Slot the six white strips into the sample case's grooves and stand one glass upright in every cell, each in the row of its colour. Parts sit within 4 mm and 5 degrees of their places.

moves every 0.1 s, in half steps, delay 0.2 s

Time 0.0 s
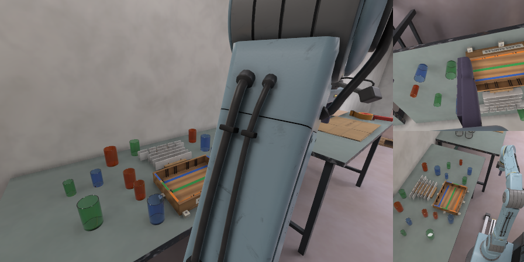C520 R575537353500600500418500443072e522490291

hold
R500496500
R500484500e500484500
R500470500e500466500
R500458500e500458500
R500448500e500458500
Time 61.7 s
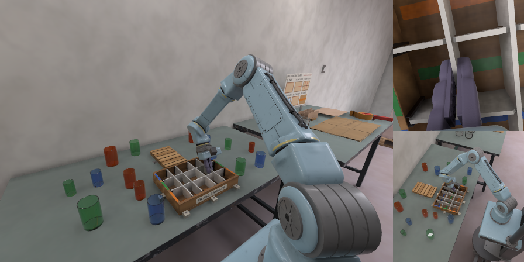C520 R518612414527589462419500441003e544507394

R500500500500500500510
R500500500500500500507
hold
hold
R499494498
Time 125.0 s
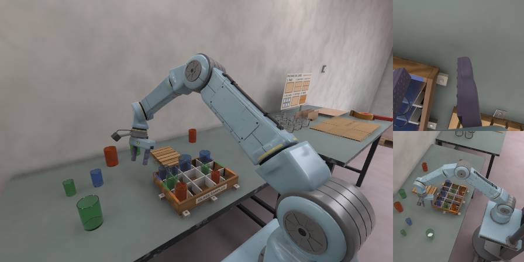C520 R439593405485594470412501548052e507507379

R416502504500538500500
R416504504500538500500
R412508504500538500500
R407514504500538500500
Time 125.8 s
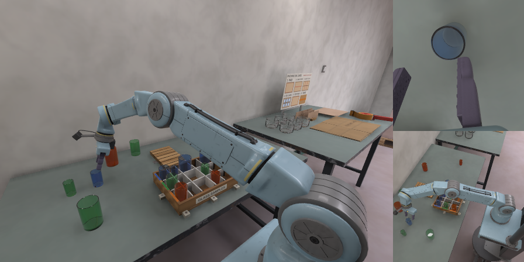C520 R401596407471594483451501587052e482530370

hold
hold
hold
R499514503
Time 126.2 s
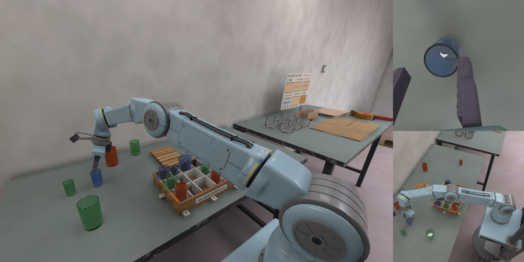C520 R397599407470594485458501591052e478536369

R496526505
R496534502
R498530496
R502526495
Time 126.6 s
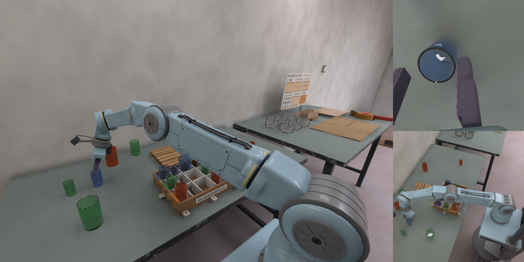C520 R396603407470594485457501590052e478539370

R501524497
R502516499
hold
hold
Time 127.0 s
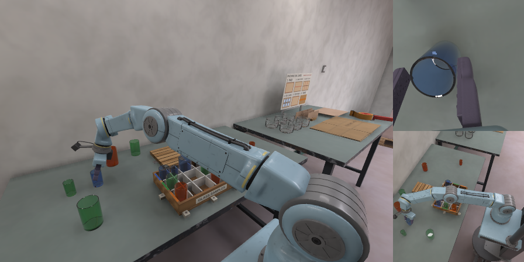C520 R396609407470594485457501590052e478541370

R500498500500500500460
R500498500500500500460
R500500500501500502460
R500500500500500500460
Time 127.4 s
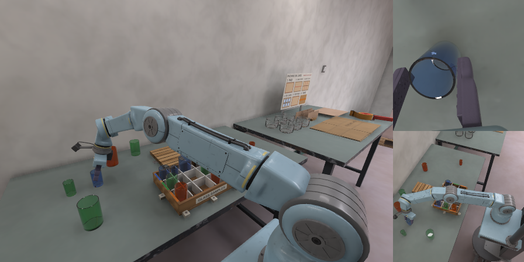C520 R396609407470594485457501590047e478541370

hold
R500500500500500500500
R500498500
R500482500
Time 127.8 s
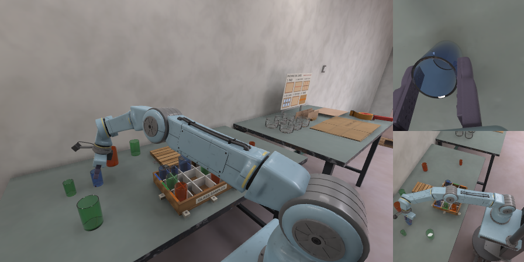C520 R396609407470594485457501590038e478541370

R502462499
R508434502
R516414505
R531412506500498500500e531428504
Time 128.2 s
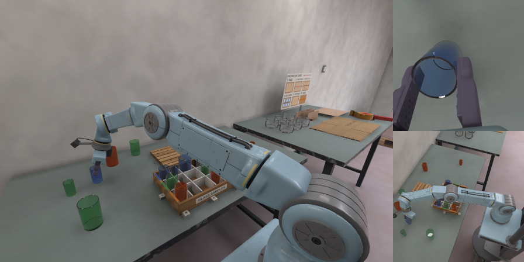C520 R397603407470594485457500590038e478538370

R546422510e542422507
R562434515e552418509
R575446517
R588460521
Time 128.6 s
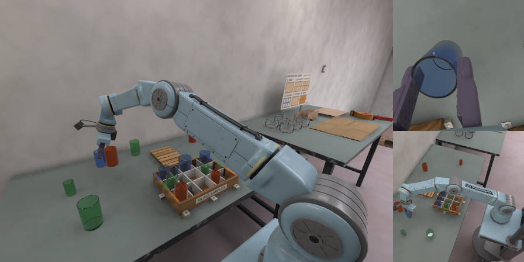C520 R405585409470594485457500590038e485523370

R598476523500498500500
R603486524
R603494524
R606500525
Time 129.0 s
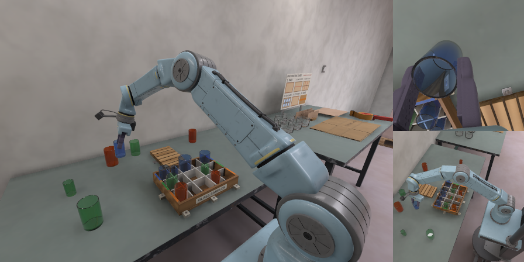C520 R425577414469594485456500590038e499505372

R607500527
R604500526502498499500
R604500526e569472511
R606500525
